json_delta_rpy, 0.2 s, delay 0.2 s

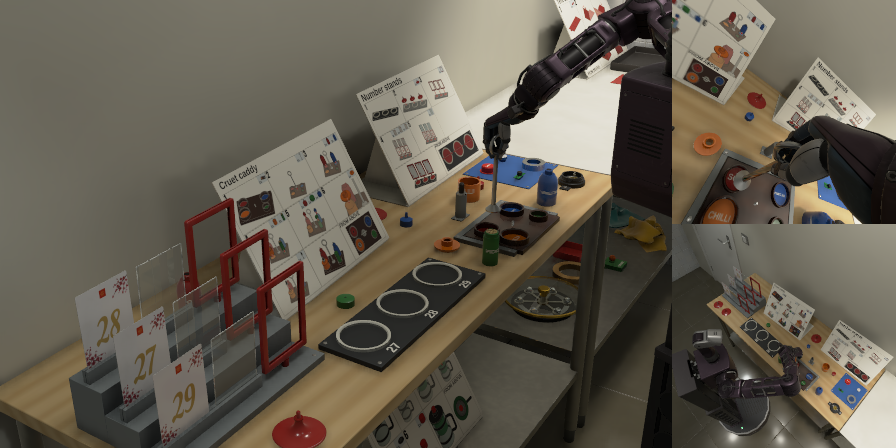R 510 -60 208, -1 0 -100, 100 9 -1, 1, tips 13 33 104, 18 48 105, 3 45 105, -10 42 102, -23 43 92. Base. Camera -799 1294 926, 74 -52 -43, -58 -81 -2

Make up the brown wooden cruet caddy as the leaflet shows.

{"arm": {"position": {"x": -0.3, "y": 1.4, "z": 0.2}, "grip": 0.00}, "base": {"forward": -0.3, "left": 0.5, "turn_left": 0.1}}
